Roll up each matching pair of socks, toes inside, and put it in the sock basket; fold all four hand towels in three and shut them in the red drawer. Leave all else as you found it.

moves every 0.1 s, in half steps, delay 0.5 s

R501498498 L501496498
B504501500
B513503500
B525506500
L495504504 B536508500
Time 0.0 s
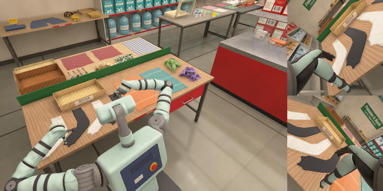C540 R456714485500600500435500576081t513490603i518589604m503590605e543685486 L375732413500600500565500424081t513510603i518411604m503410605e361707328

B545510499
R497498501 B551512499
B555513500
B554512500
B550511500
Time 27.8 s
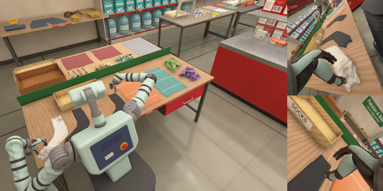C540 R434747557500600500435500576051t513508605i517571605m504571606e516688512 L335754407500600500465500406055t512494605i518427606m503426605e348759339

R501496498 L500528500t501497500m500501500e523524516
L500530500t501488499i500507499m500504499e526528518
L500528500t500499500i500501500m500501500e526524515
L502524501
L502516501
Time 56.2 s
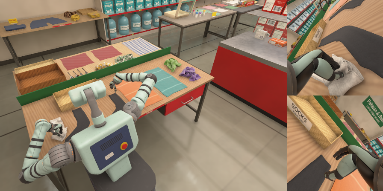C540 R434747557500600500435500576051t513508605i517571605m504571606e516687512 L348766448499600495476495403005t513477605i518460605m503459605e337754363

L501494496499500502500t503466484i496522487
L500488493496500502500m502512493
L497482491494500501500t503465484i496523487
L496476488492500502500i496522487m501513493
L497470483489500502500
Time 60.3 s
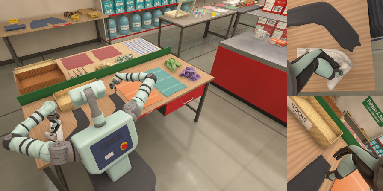C540 R434747557500600500435500576051t513508605i517571605m504571606e517687512 L345750434481559422486419443001t514475605i518462604m504462605e322707387

L499498516500492500500
L498498521500488500500
L497498522500486500500
L496500524502486501500
L495502521504486501500
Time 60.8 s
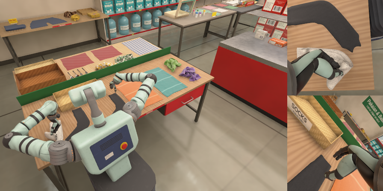C540 R434747557500600500435500576051t513508605i517571605m504571606e517687512 L345750435482558421487419443001t514475605i518462604m504462605e322705388

L494504520506486499500
L493508517507486500500
L493512514509486501500
L494514513510486500500
L495518511510488500500
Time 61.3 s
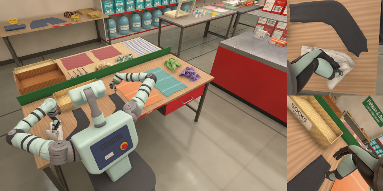C540 R434747557500600500435500576051t513508605i517571605m504571606e517687512 L344751442491558419494419442001t514475605i518462604m504462605e324705393

L494520508512490501500
L497520505513492502500
L499518502513494502500
L498518499512494501500e502532489
L498516499509496501500e503530492
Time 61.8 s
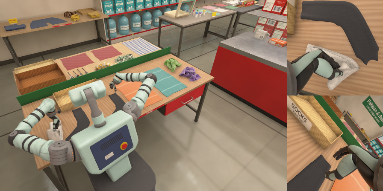C540 R434747557500600500435500576051t513508605i517571605m504571606e517687512 L342755447502564423502423436001t513475605i518462604m504462605e324709394

L500510500506498502500
L501504498503498499500
hold
hold
hold
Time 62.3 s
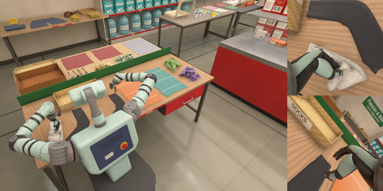C540 R434747557500600500435500576051t513508605i517571605m504571606e517687512 L341761449507572431507430428001t513475605i518461604m504462605e324715391

hold
L501496496
L501494491500502500500
L501492488
L502490487500504500500
L503492485500506500500
L504494483
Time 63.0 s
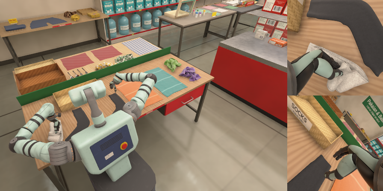C540 R434747557500600500435500576051t513508605i517571605m504571606e517687512 L342762449507573432508432427001t513475605i518461604m504462605e324718390

L502498482502502501500
L501500484504502501500
L503502485506502499500
L502504487506500499500
L502504489504500501500
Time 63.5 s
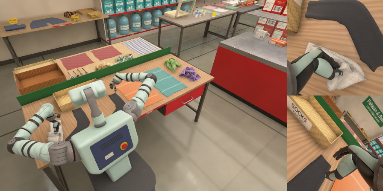C540 R434747557500600500435500576051t513508605i517571605m504571606e517687512 L342761446505573432505432427001t513475605i518461604m504462605e323717387

L503502492
L501500496502500501500
hold
hold
Lt503464484i496520488m501510493
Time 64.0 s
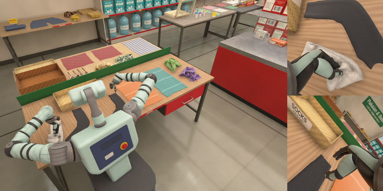C540 R434747557500600500435500576051t513508605i517571605m504571606e517687512 L342762442504576435504435424001t513475605i518461604m504462605e322718382

Lt502473489i498511494m500503496
L501496498t500492497i500493500m500488500
Lt499506500i500482501m500482501
Lt499509500i500480500m501479501
Lt499512500i499481499m501484499
Lt500506500i499491500m500493499
Li500498500
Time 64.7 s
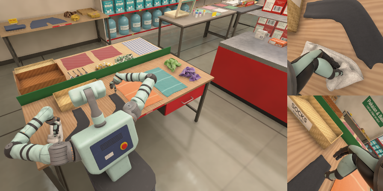C540 R434747557500600500435500576051t513508605i517571605m504571606e517687512 L342763442503576436504435424001t513475605i518461605m503461605e322718381

hold
Lt500499500i500502500m500501500
L500496500
hold
L501494498
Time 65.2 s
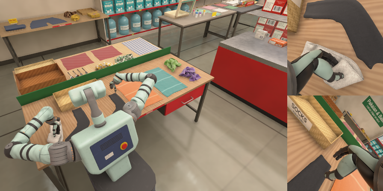C540 R434747557500600500435500576051t513508605i517571605m504571606e517687512 L343763442503576436504435424032t512482605i518437605m504438605e322718381

hold
hold
L498496499
hold
L501496498
hold
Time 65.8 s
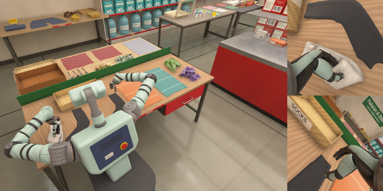C540 R434747557500600500435500576051t513508605i517571605m504571606e517687512 L343762442503576436505435424030t513482605i518439605m504439605e322718382

hold
L500496507503500499500t500503500i500497500m500497500
L499494516t500509500i500491500m500491500
L497492522504500501500t500512500i500488500m500488500
L496490524509500501500
L497486515514498500500
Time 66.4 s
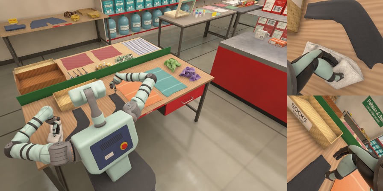C540 R434747557500600500435500576051t513508605i517571605m504571606e517687512 L342762442503576436504435424030t513482605i518439605m504439605e322718382

L499480504519498501500
L499474497523496501500
L499470494525496502500e496512466
L501468496527496504500
L501470496528496502500
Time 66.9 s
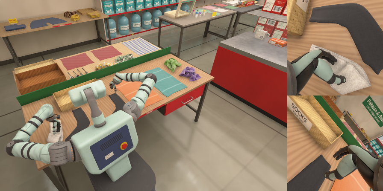C540 R434747558500600500435500576051t513508605i517571605m504571606e517687512 L342761448503580440505440420052t512493605i518428605m503428605e323718385

L500476493526496501500
L500480490525496502500
L502482487525496502500
L502484482525498502500
L501486477527498504500
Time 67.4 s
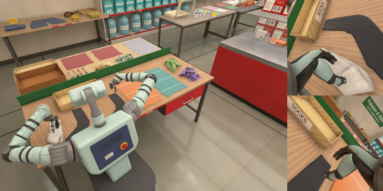C540 R434747557500600500435500576051t513508605i517571605m504571606e517687512 L341754449503592460509460409054t513494605i518427605m503427605e322720377

L502486472527496504500
L505490472523496501500
L504492473521498502500
L503494478516498501500
L504496483512498501500
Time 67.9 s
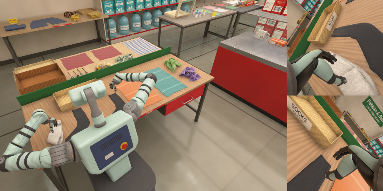C540 R434747557500600500435500576051t513508605i517571605m504571606e517687512 L341750446501599484512483402054t513494605i518427605m503427605e322722364

L501498491e505514489
hold
hold
hold
L501498491503504499500t500497500i500503500m500503500
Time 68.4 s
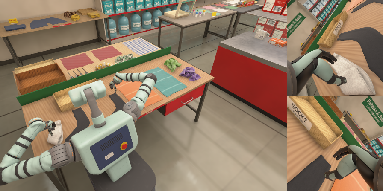C540 R434747557500600500435500576051t513508605i517571605m504571606e517687512 L342748441499600503515503401054t513494605i518427605m504427605e325724348

L501500484504508501500t500496500m500501500
L500506478507514500500t501488499i500508500m500504500
L502510475510518500500t500498500i500502500m500501500
L504512473510520500500t500501500m500502500
L502516475510522500500i500498500
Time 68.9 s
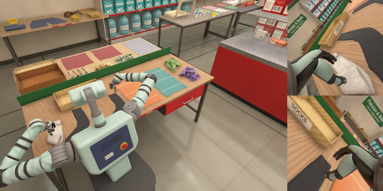C540 R434747557500600500435500576051t513508605i517571605m504571606e517687512 L342748440499600505515505401054t513494605i518427605m504427605e326725347

L501520477510524500500
L501520481513522499500i500499500
L500522486513522499500
L501524488510522500500e526542491
L500526493507516500500
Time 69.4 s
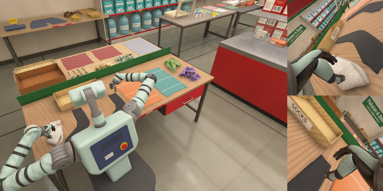C540 R434747557500600500435500576051t513508605i517571605m504571606e517687512 L343751434501599513500513401046t513489605i518432605m504430605e330729337

L502528497504508501500
L502528501502504501500
L503526502
L503522502
L502516501
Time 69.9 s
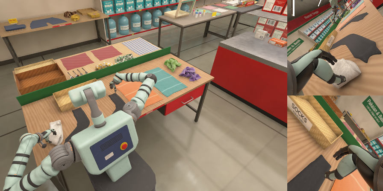C540 R434747557500600500435500576051t513508605i517571605m504571606e516687512 L343758431506597523479524405047t513491605i518431605m504431605e339739329

L500506500
hold
hold
L502498501t500495500i500505500m500505500
L502498504
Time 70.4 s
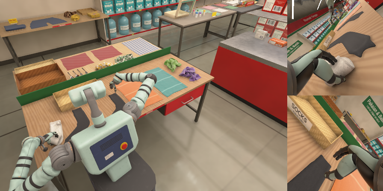C540 R434747557500600500435500576051t513508605i517571605m504571606e516687512 L343765431506597524476525406047t513491605i518431605m504431605e342745329

Lt500495500i500505500m500505500
L503498502t500496500i500505500m500505500
L503498502t500496500i500505500m500505500
L502498504t500496500i500505500m500505500
Lt500496500i500505500m500505500
L502498501t500496500i500505500m500505500
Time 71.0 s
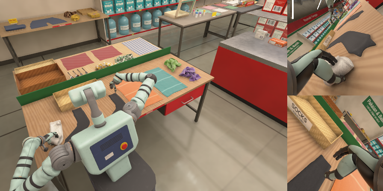C540 R434747557500600500435500576051t513508605i517571605m504571606e516687512 L343766432506597524477525406042t513488605i518434605m504434605e342746330

L502498504t500495500i500505500m500505500
L502500504t500495500i500505500m500505500
L502500501t500495500i500505500m500505500
L502500501t500495500i500505500m500505500
L501500503t500495500i500506500m500505500
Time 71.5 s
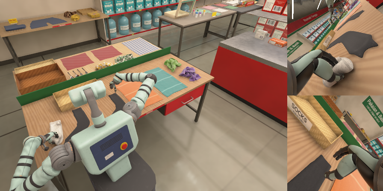C540 R434747557500600500435500576051t513508605i517571605m504571606e516687512 L344766433506597524476525406031t513483605i518440605m504440605e342746331

L502500504t500494500i500506500m500505500
Lt500494500i500507500m500506500
L502500501t500493499i500508499m500506499
Lt500492499i500509499m500506499
L500502500t500496499i500509498m500501499
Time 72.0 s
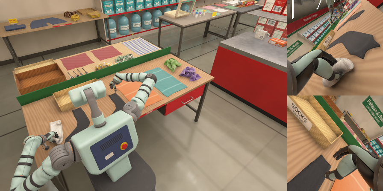C540 R434747557500600500435500576051t513508605i517571605m504571606e516687512 L344766434506597524477525406019t513477605i518446606m503445605e342747332

Lt501489497i499508497m500504498
Lt502476491i498516493m500508496
Lt504465484i498522489m501512495
Lt505465482i499523488m501512495
hold
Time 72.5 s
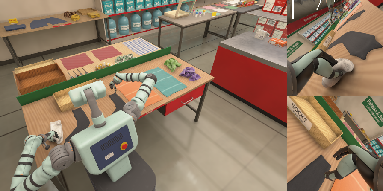C540 R434747557500600500435500576051t513508605i517571605m504571606e516687512 L344766435506597524476525406011t513474606i518451607m503450606e341747333

Li499523488
hold
hold
hold
L501498498494498501500t504466483
L503494499490498500500
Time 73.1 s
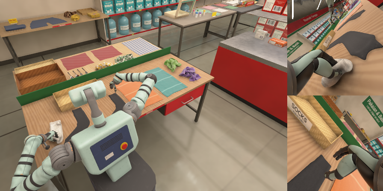C540 R434747557500600500435500576051t513508605i517571605m504571606e516687512 L344766436506597524476525406006t513472605i518454606m504452605e341747333

L503490502486496503500
L502486504481494504500
L502484504478494504500i498523488m500511495
L501482506478494504500
L500480507477494506500
L500482507475494505500i498523488
L500482507476492503500t505465482
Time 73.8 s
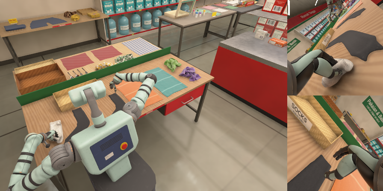C540 R434747557500600500435500576051t513508605i517571605m504571606e516687512 L344765436504598518478519404006t513472605i518454606m504452605e338744335

L499482509477488501500
L498482511479486503500
L498484513479486503500
L497484515480486501500
L496484517480486501500
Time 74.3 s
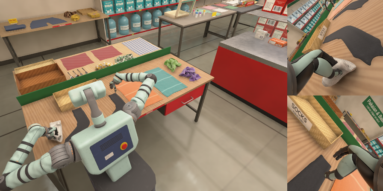C540 R434747557500600500435500576051t513508605i517571605m504571606e517687512 L344761437500600496484496401006t512472605i518455606m504453605e328732346

L496486517480486501500
L494488515478486500500
L493492517478484500500
L493494517480484501500
L493496517481484499500
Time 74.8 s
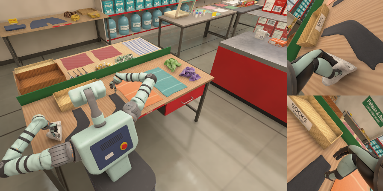C540 R434747557500600500435500576051t513508605i517571605m504571606e517687512 L343757440500597475496475403006t512472605i518455606m504453605e323723359

L490500518481484497500
L490500518482484495500
L489500517482484495500t506464482
L489502517481484497500
L489504519482484498500
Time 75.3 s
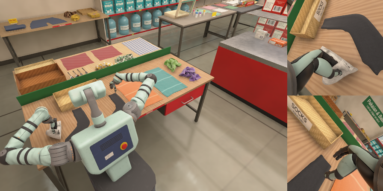C540 R434747557500600500435500576051t513508605i517571605m504571606e517687512 L341755445505590456510456411006t511472605i518456605m504453605e321717373

L489504519482484498500
L489506517485484497500
L490514515489484498500
L491520513492486497500
L493518510497490498500
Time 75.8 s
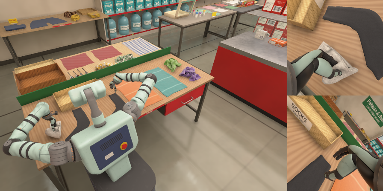C540 R434747557500600500435500576051t513508605i517571605m504571606e517687512 L339756449517579442521439423005t511473605i518456605m504453605e322713384

L497512505498494499500
L497506501
L498500499500498500500
hold
hold
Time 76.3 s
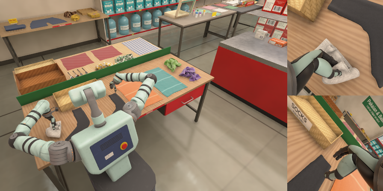C540 R434747557500600500435500576051t513508605i517571605m504571606e517687512 L336759455529570435529429436005t510473605i518457605m504453605e324712393

hold
hold
hold
hold
hold
